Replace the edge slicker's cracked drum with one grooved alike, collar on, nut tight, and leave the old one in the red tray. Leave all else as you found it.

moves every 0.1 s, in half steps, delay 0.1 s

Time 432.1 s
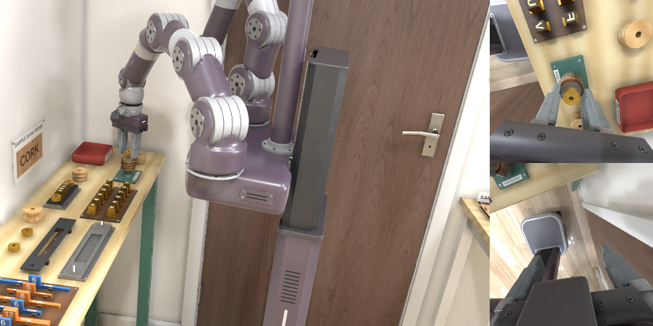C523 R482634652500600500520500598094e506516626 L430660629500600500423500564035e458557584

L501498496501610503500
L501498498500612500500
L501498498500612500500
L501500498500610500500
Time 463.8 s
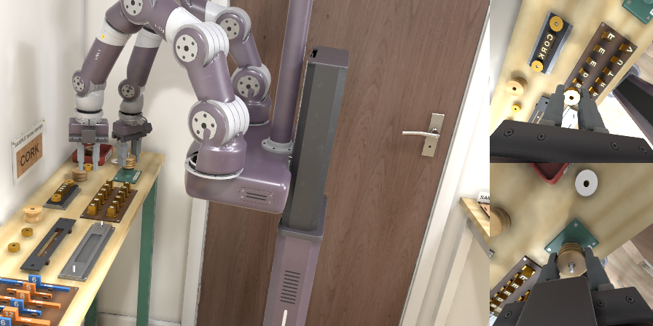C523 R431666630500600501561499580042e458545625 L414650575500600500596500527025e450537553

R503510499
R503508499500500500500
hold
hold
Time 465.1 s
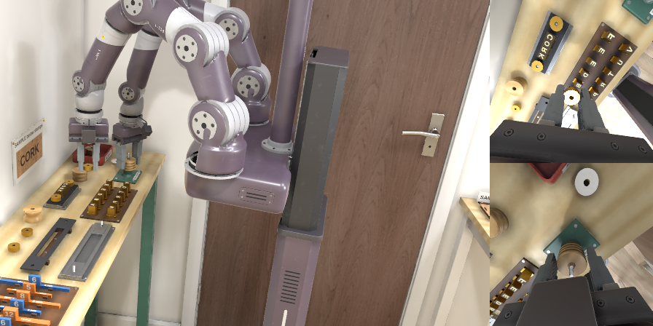C523 R431668630500600500561500579050e457546625 L414650575500600500596500527025e450537553

R501476498
R500458500500496500500
R501440503500484500500
R496436509500476500500
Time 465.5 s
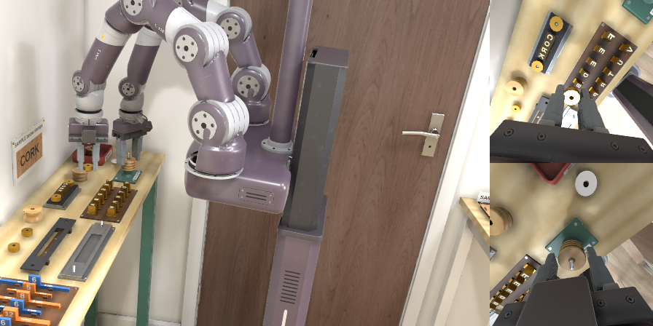C523 R431662630500600500559500581050e461540625 L414650575500600500596500527025e450537553

R488450521500476500500
R480476537500476500500
R470502553501472498500
R464522561503470499500
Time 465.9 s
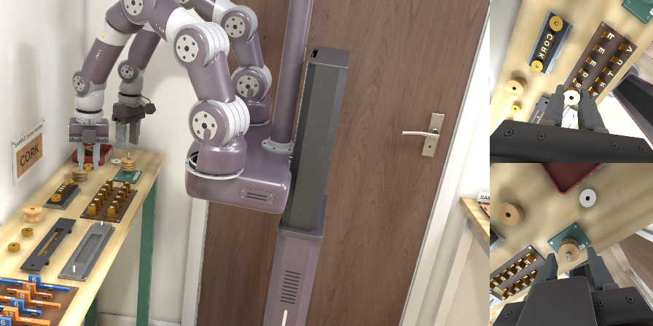C523 R427653636500600500543500590050e463538629 L414650575500600500596500527025e450537553

R464536563502468501500
R468544558502468501500
R473552550502468501500
R480552537501472503500
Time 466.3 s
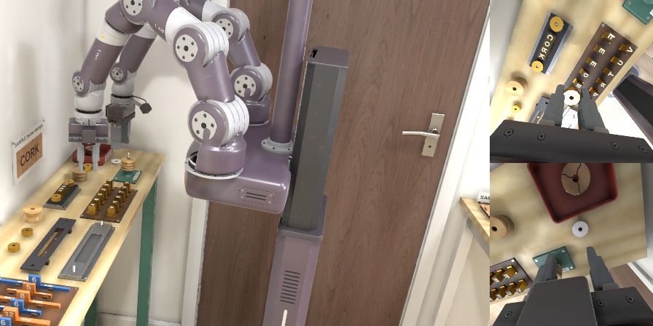C523 R419662649501600500520500598050e455548637 L414650575500600500596500527025e450537553

R490544522501480503500
R497528507502488501500
R499514502502494501500
hold
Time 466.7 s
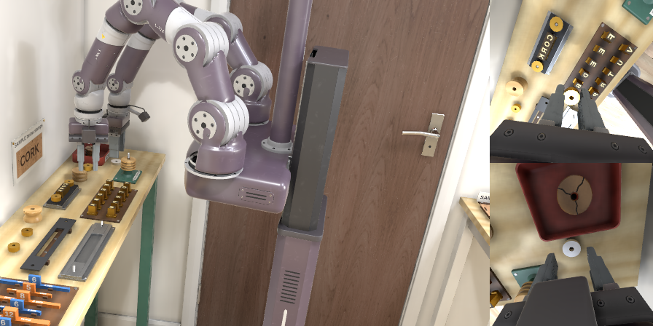C523 R417670653500600500507500600050e453554640 L414650575500600500596500527025e450537553

R503498499
hold
R503504499
R501518498
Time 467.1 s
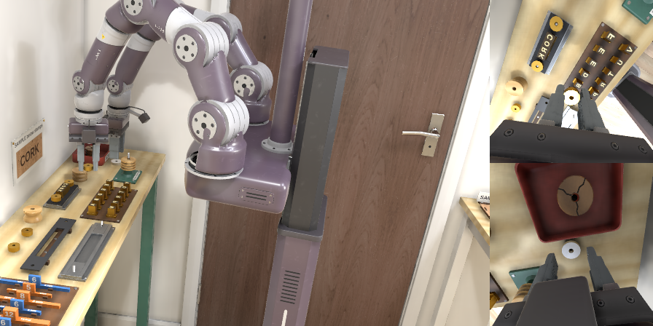C523 R417670653500600500506500600050e452555640 L414650575500600500596500527025e450537553

R501528498
R503530499
R503522499
R503512497
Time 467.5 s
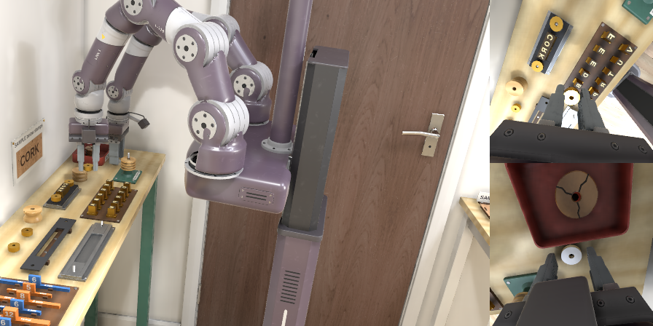C523 R417677653500600500506500600050e450559641 L414650575500600500596500527025e450537553

hold
hold
hold
R500498500500500500474
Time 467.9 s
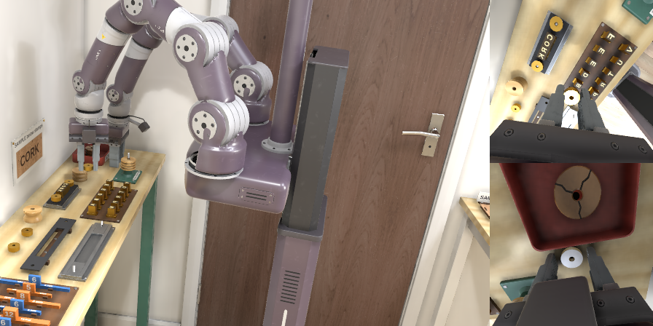C523 R417678653500600500506500600050e450560641 L414650575500600500596500527025e450537553

hold
hold
hold
R503490499
R503474499
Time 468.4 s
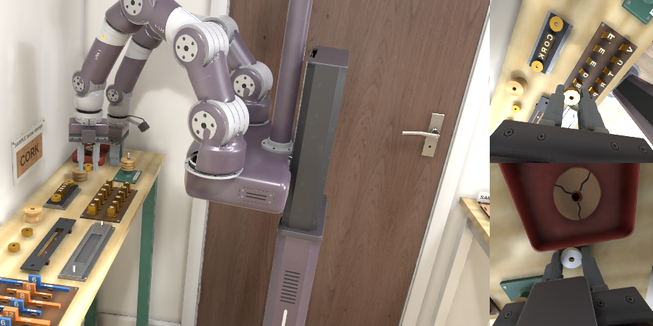C523 R417677653500600500506500600033e450559641 L414650575500600500596500527025e450537553

R501454498
R503434497
R506422489
R515428476
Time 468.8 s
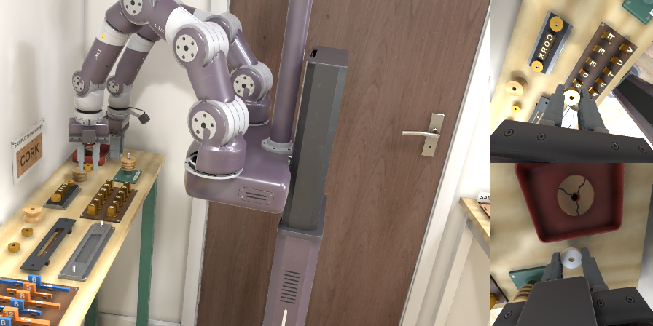C523 R417666653499600500506500600033e455549639 L414650575500600500596500527025e450537553

R524442458
R536460439
R543476426
R543490424
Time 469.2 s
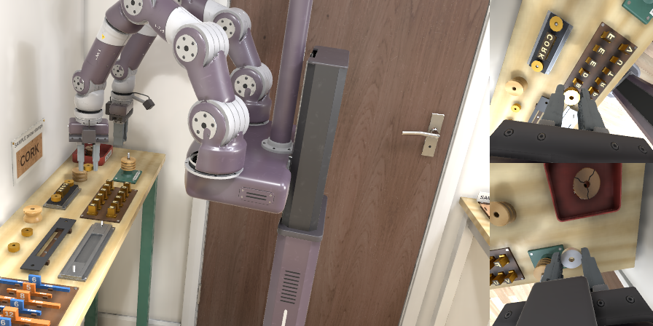C523 R423656643499600501507499600033e461540631 L414650575500600500596500527025e450537553

R540498432
R530500449
R520500469
R509500486
